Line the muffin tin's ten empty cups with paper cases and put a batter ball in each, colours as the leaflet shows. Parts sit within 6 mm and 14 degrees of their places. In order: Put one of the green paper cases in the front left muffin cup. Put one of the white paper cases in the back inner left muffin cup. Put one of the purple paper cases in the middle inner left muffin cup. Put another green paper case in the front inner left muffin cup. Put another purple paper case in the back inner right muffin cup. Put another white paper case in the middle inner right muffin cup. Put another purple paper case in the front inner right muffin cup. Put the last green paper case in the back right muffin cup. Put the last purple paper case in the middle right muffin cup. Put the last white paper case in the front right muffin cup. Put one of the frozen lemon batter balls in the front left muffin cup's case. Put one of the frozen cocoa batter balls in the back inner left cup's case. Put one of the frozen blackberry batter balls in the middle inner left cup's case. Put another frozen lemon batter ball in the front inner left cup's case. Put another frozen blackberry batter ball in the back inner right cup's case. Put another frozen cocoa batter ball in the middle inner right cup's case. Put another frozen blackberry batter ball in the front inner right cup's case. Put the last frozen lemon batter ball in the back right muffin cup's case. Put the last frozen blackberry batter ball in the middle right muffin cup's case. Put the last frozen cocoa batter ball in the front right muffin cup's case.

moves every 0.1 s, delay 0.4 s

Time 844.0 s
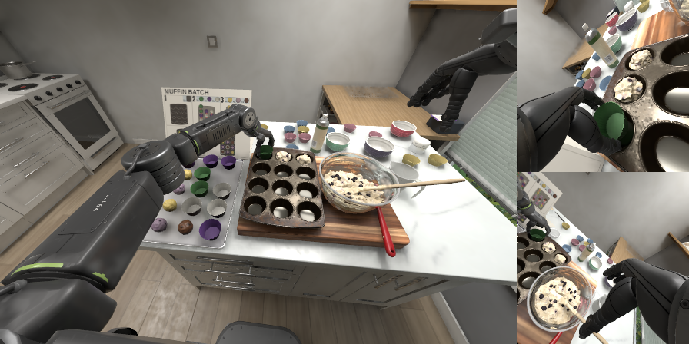C545 R579536328500600500511500599081t513490603i518589604m503590605r489590602l476588586e617514243 L505608393500600500431500428057t513495604i520425605m505426605r492464548l482466544e445562316

L499499498
hold
L499500498t500496500i499502500m500502500
L499501498t500501500i500501500m500501500
L498502498i500499500m500499500
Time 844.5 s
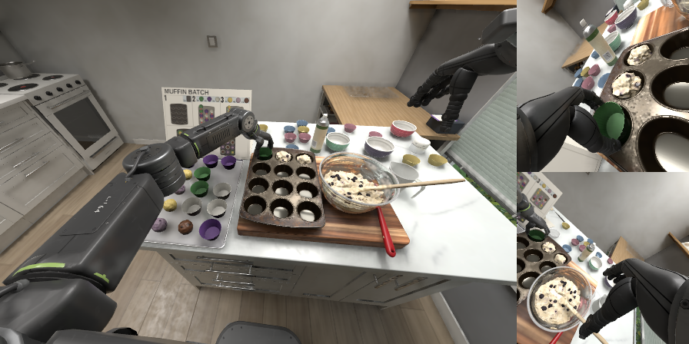C545 R579536328500600500511500599081t513490603i518589604m503590605r489590602l476588586e617514243 L505610393500600500431500428057t513495604i520425605m505426605r492464548l482466544e445563316

Lt500501500i500498500m500498500
Lt500501500i500497500m500497500
L499499498t500503500i500497500m500497500
L499496498t500508500i500492500m500492500r500501502l500501502
L499491498t500511500i500490500m500489500r500502503l500501503
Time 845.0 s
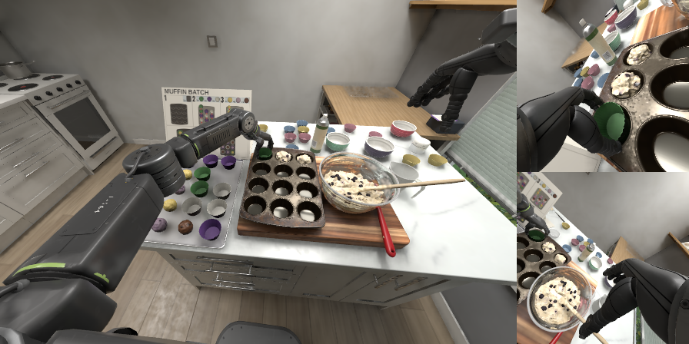C545 R579536328500600500511500599081t513490603i518589604m503590605r489590602l476588586e617514243 L505610393500600500431500428060t513497604i520424605m505425605r492464548l482466544e445563316

L496487495r500501505e494492501
L490485489e480492499
L480487480500501500500r500500503l500500501e464493497
L470491470500503500500l500500501e449496492
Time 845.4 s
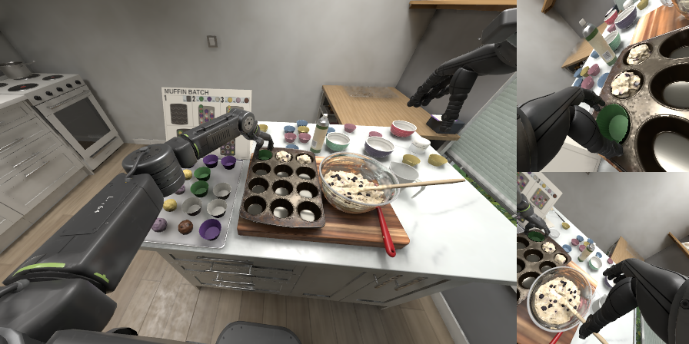C545 R579536328500600500511500599081t513490603i518589604m503590605r489590602l476588586e617514243 L505610393500600500431500428072t513503605i520417605m505419605r492465549l482466545e445563316

L462494462500504500500r500500502l500500501e440496487
L457497457500504500500l500500501
L455498454499504500500l501500502
L454499453499504500500
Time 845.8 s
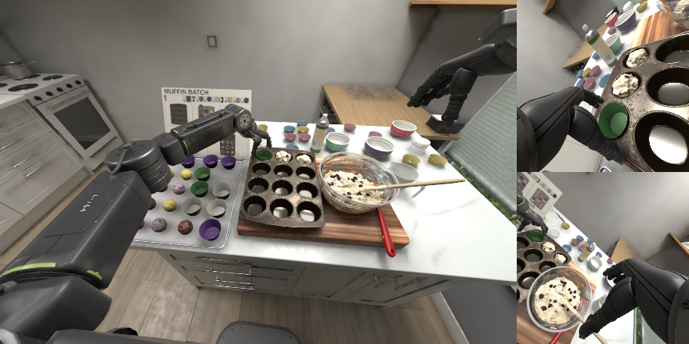C545 R579536328500600500511500599081t513490603i518589604m503590605r489590602l476588586e616514243 L501606389500600500431500428081t513509604i520412605m505412605r492466554l482467547e438561315

L454501452499505500500
L455504452499505500500
L458510455499505500500
L463517461499504500500
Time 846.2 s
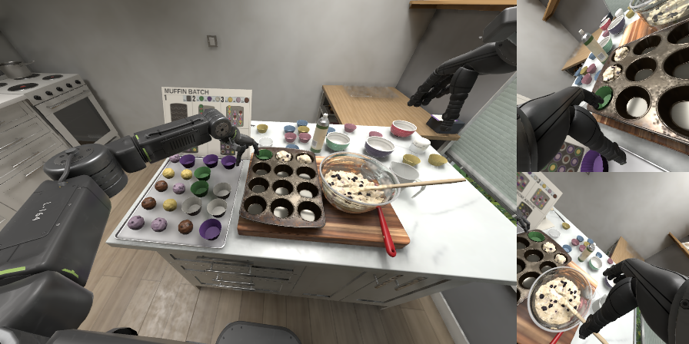C544 R579536328500600500510500599081t513490603i518589604m503590605r489590602l476588586e617514243 L487604375500600501427501431081t513509604i520412605m505412605r492466555l482467549e417559310

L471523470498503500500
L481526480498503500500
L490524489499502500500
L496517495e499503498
